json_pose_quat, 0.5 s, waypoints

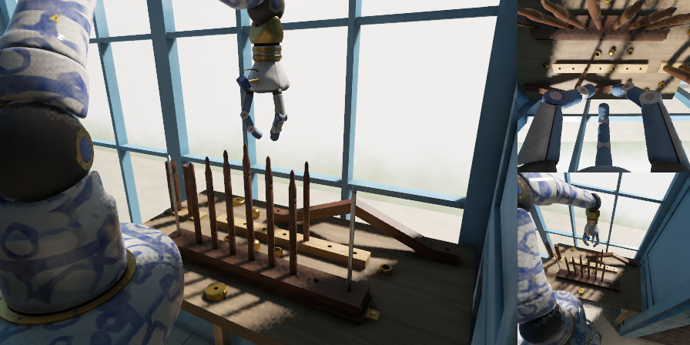R 521 -25 294, 0 1 -100, 49 87 1, 28, tips 0 -23 146, 19 11 146, -19 11 147. Base. Camera -124 -413 473, 79 51 -34, 53 -85 -4
{"arm": {"position": [0.521, -0.025, 0.294], "rotation": [0.001, -0.254, -0.967, -0.005], "gripper": 0.028, "thumb": [0.000, -0.023, 0.146], "index": [0.019, 0.011, 0.146], "middle": [-0.019, 0.011, 0.147]}, "base": [0.000, 0.000, 0.000]}

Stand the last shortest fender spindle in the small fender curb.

{"arm": {"position": [0.562, -0.096, 0.220], "rotation": [0.000, -0.259, -0.966, -0.001], "thumb": [0.000, -0.022, 0.147], "middle": [-0.019, 0.012, 0.147]}}
